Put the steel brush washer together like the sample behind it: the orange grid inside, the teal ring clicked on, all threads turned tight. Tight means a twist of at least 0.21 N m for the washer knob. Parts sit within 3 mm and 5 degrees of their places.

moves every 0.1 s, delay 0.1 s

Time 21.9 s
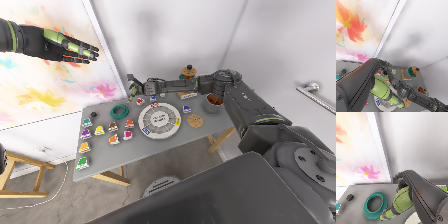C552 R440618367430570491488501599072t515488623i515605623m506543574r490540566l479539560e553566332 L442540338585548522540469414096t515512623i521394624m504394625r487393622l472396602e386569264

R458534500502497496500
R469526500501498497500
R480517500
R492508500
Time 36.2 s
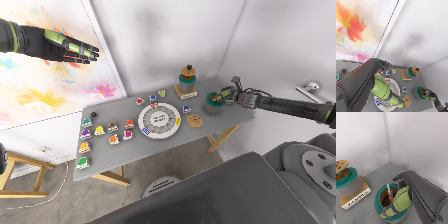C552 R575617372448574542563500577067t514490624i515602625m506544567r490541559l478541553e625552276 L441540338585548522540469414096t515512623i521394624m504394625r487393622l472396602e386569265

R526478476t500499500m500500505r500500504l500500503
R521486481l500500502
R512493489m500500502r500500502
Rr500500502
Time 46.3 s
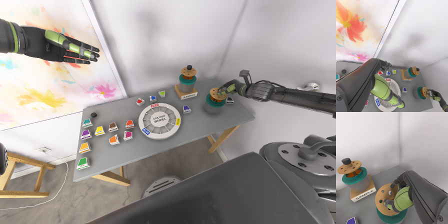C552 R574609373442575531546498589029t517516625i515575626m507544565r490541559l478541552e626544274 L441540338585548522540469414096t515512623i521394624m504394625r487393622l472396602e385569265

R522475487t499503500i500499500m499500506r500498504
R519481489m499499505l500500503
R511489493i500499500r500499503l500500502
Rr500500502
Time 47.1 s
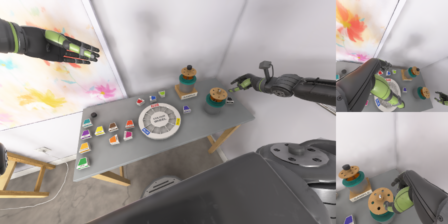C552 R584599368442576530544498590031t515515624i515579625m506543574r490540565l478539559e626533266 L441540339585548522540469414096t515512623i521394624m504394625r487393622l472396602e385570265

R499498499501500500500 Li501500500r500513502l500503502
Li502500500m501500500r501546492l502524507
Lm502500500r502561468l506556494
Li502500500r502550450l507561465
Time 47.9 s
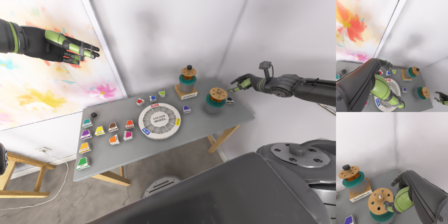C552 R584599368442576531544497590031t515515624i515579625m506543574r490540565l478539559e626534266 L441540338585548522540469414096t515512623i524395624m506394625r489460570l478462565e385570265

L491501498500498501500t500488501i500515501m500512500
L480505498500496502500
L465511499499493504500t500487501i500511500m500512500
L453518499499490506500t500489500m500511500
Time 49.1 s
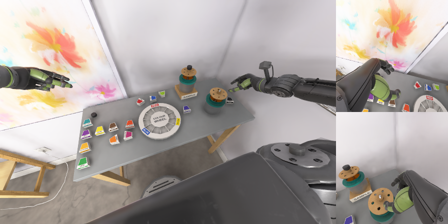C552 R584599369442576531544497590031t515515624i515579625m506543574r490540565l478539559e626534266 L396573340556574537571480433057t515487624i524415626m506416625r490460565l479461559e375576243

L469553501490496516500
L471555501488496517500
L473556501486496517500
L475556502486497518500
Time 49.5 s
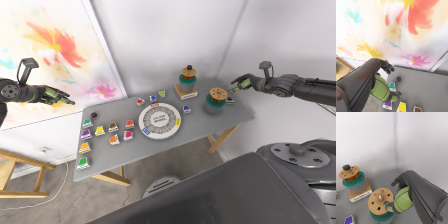C552 R584599369442576531544497590031t515515624i515579625m506543574r490540565l478539559e626534266 L381597341534590527579488440061t515491625i524415626m506415625r490460566l479461560e376579242

L476555502486498518500e509507515
L478552502487498516500e510507517
L482541502490498513500e510506516
L488529501493498509500
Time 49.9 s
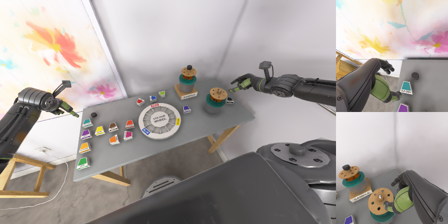C552 R584599368442576531544497590031t515515624i515579625m506543574r490540565l478539559e626534266 L369621341510599508583496445061t515491625i524415626m506415625r490460566l479461560e380583247

L493515500496499506500
L498506499
hold
hold
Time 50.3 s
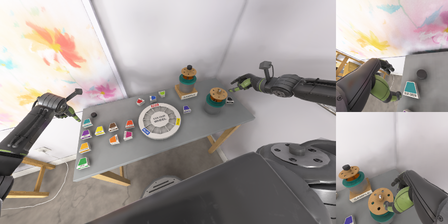C552 R584599368442576531544497590031t515515624i515579625m506543574r490540565l478539559e626534265 L366630341500600500584500446061t515491625i524415626m506415625r490460566l479461560e383584251

hold
hold
L499498499
hold
hold
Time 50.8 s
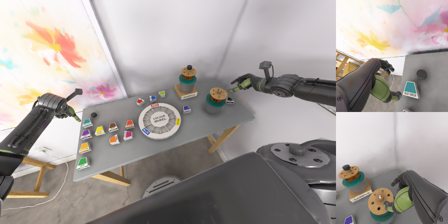C552 R584599368442576531544497590031t515515624i515579625m506543574r490540565l478539559e626534266 L366630341500600500584500446061t515491625i524415626m506415625r490460566l479461560e383584251

hold
L505500506
L511502514
L516504523
L518504527500499500500
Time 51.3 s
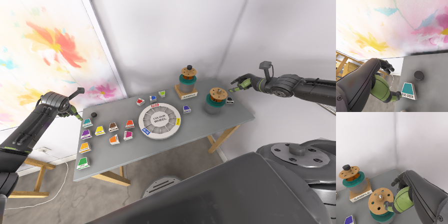C552 R584599368442576531544497590031t515515624i515579625m506543574r490540565l478539559e626534266 L368631345500600500584500446061t515491625i524415626m506415625r490460566l479461560e385585254

L517504523
L512502516500500500500
L506501507
L501499501
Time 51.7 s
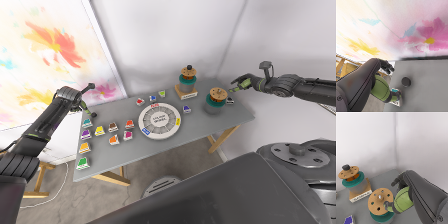C552 R584599368442576531544497590031t515515624i515579625m506543574r490540565l478539559e626534265 L375633354500600500585500447061t515491625i524415626m506415625r490460566l479461560e392585264

hold
hold
L501507501t500495500i500504500m500505500
L503515503
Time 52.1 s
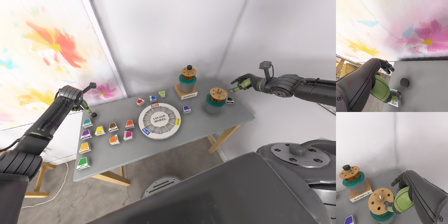C552 R584599368442576531544497590031t515515624i515579625m506543574r490540565l478539559e626534265 L375633355500600500584500447061t515491625i524415626m506415625r490460566l479461560e393585265

L504520504t500495500i500504500m500505500
L504520504t500496500i500505500m501505500
L502519502t500496500i500505500m501505500
L501516500t500496500i500505500m500505500
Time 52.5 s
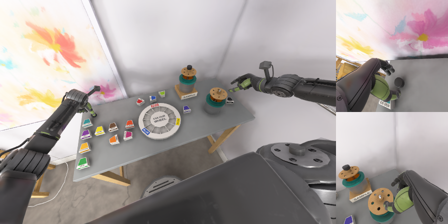C552 R584599368442576531544497590031t515515624i515579625m506543574r490540565l478539559e626534265 L377642357500600500585499447049t515485625i524421626m506422625r490460566l479461560e397588267

L500512499t500496500i500506500m500505500
L500508499t500496500i500506500m500505500
L500504499t500496500i500506500m500505500
L499501499t500496500i500506500m500505500
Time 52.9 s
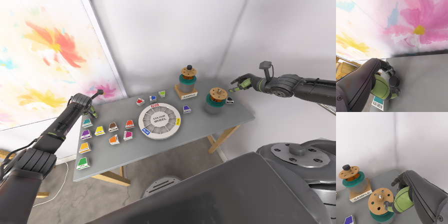C552 R584599368442576531544497590031t515515624i515579625m506543574r490540565l478539559e626534265 L377647358500600500585500447037t515481625i524428626m506428625r490460566l479461560e399589267

Lt500495500i500506500m500505500
Lt500495500i500506500m500505500
Lt499495500i500506500m500505500
Lt499500500i500506500m500505500
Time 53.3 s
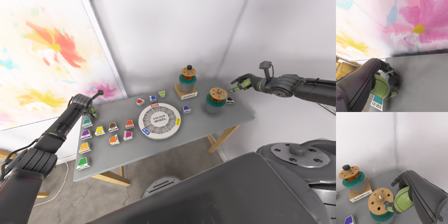C552 R584599368442576531544497590031t515515624i515579625m506543574r490540565l478539559e626534265 L377647358500600500585500447027t516476625i524434626m506434625r490460566l479461560e399589268

Lt500496499i500503499m500502499
Lt501488497i499504498m500504498r500500498l500500498
Lt502480495i499506497m499505497r500500497l501500497
Lt502480495i498508498m499507497
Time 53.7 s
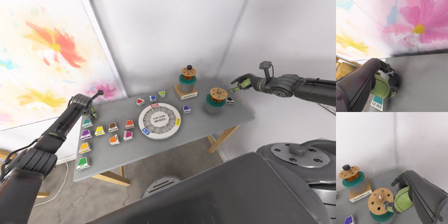C552 R584599368442576531544497590031t515515624i515579625m506543574r490540565l478539559e626534265 L377647358500600500585500447024t515475624i524437625m507436625r490460565l479461559e399589267

R498499498500500501500 L500497498i498509497m499508496r500500497l501499497
R489498498501499503500 L500487498r500500497
R477496497502498506500 L501476499i499510497m500509497l500500498
R462496496504498509500 L509468499500503500500r500500497l500500498e490489499
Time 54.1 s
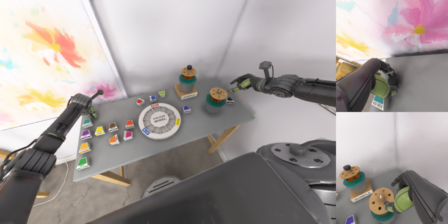C552 R582599368441574531544498590031t515515624i515579625m506543574r490540565l478539559e626534265 L377645357500600500585500447023t515474624i523437625m506436625r491460562l479460556e398589267

R451496496505497511500 L520464498500506500500
R443494496504496511500 L534460498500509500500r500500497l500499498
R440494496503496509500 L545458498500512499500
R438495496502496506500 L551459498500514499500
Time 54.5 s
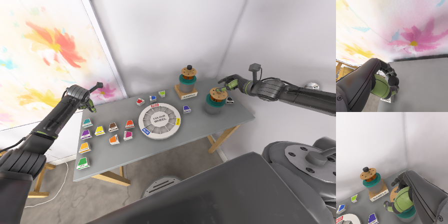C552 R559596367428562532539499592031t515515624i515579625m506543574r490540565l478539559e627547271 L388628357500600500578500438023t515474624i524437625m506436625r491460558l479460553e394585266

R437495496501496503500 L553462497499515500500r499499499l500499498
R437495496500496501500 L556466497499516500500e505491511
R438495496500496500500 L557468497500517499500e507490513
R438495496500496500500 L559471497500517499500r500499499
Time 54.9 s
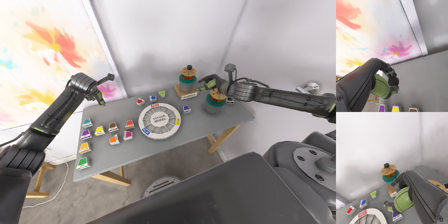C552 R532594365423558528534500594031t515515624i515579625m506543574r490540565l478539559e621552289 L412612356500600500562500422023t515474624i524437625m506436625r490459557l478459551e395581270

R437495496500496500500 L561474497500517500500
R441497496500496500500e468510546 L562479496500517500500
R446498496500496501500e466507541 L563481496500518499500r500498499
R459498497501497501500 L561486496500517499500
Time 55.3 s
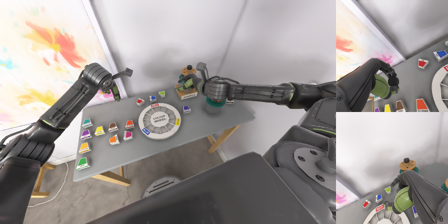C552 R509593364422558523529500596031t515515624i515579625m506543574r490540565l478539559e611556304 L435603356500600500543500410023t515474624i524437625m506436625r490458556l478459551e401580275

R472498497 L555489496500515500500
R486498497 L543492497500512500500
L530495498500509499500
L514498498
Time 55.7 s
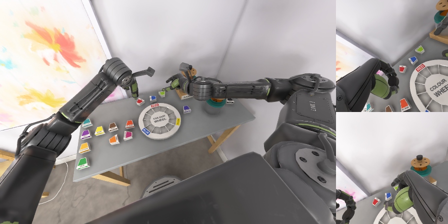C552 R496593363421557522526500597031t515515624i515579625m506543574r490540565l478539559e602558313 L459599354500600500522500402023t515474624i524437625m506436625r490457556l478459551e411578282

R499499499 L503499498
hold
hold
hold
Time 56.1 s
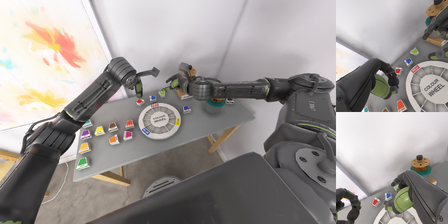C552 R496593363421557522526500597031t515515624i515579625m506543574r490540565l478539559e601558313 L463598354500600500518500402023t515474624i524437625m506436625r490457556l478459551e413578283

hold
hold
R500499499 L500498498
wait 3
Re501505499
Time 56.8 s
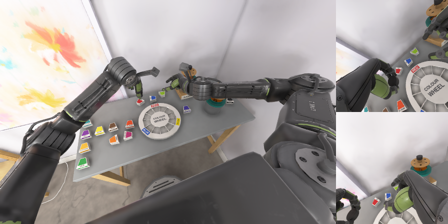C552 R496593363421557522526500597031t515515624i515579625m506543574r490540565l478539559e602558313 L463598354501600500518500402023t515474624i524437625m506436625r490457556l478459551e413578283

R499499499500499500500e501512497 L499499498e497496500
Re501518496 Le498496500
R499499499500500500500e501522495
R499499498e499523495 L499499499
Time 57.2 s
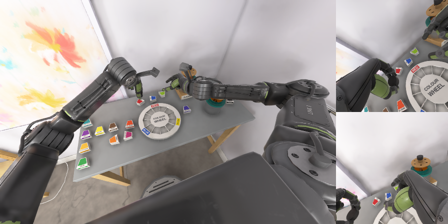C552 R496593363421557521525500597031t515515624i515579625m506543574r490540565l478539559e602565311 L463598354501600500518500402023t515474624i524437625m506436625r490457556l478459551e412577283

Re498523495
Re497524494
Re496525493
R499499498500500500500e494526493
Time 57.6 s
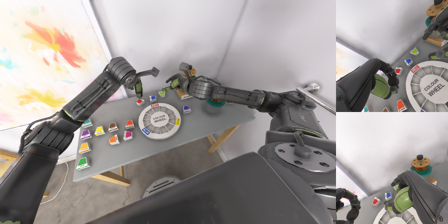C552 R496593363421557521526500597031t515515624i515579625m506543574r490540565l478539559e601572310 L463598354501600500518500402023t515474624i524437625m506436625r490457556l478459551e412577283

Re493528492
Re491530491
R498499498e488530491
Re486532490
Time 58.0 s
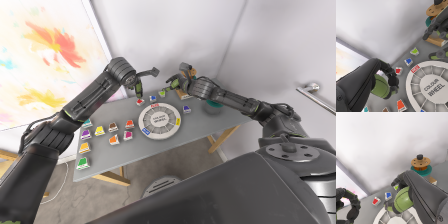C552 R496593363421557521526500597031t515515624i515579625m506543574r490540565l478539559e599584306 L463598354501600500518500402023t515474624i524437625m506436625r490457556l478459551e412577283

R498499498500500500500e483533488
Re479534487
Re476534486
Re472534485
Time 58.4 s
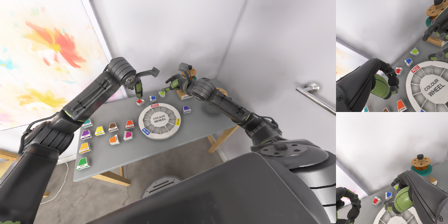C552 R496593363421557521526500597031t515515624i515579625m506543574r490540565l478539559e592598301 L463598354501600500518500402023t515474624i524437625m506436625r490457556l478459551e412577283

Re468533485
R498499498e465531484
R498499498500499500500e462528484
Re459525484
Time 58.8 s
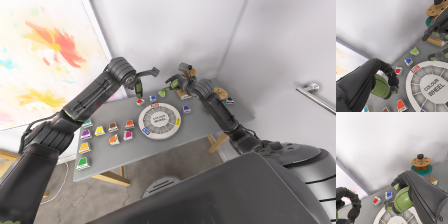C552 R496593363421557521526500597031t515515624i515579625m506543574r490540565l478539559e579612294 L463598354501600500518500402023t515474624i524437625m506436625r490457556l478459551e412577283

Re464519487 Lt503482495
hold
hold
hold
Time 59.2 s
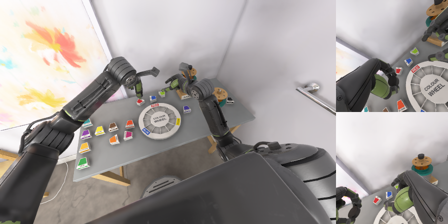C552 R496593363421557521525500597031t515515624i515579625m506543574r490540565l478539559e566620289 L463598354501600500518500402023t516474624i524437625m506436625r490457556l478459551e413577283

B500499498
B501493491
B503482479
B505469466
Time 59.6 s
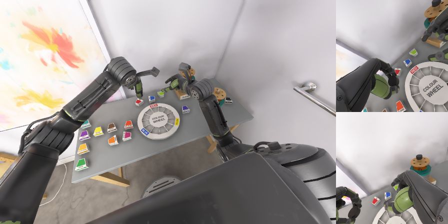C552 R497593363421557521525500597031t515515624i515579625m506543574r490540565l478539559e566620290 L463598355501600500518500402023t516474624i524437625m506436625r490457556l478459551e413577283

B506458454
R507501502 B507450446
B507445440
B507443437
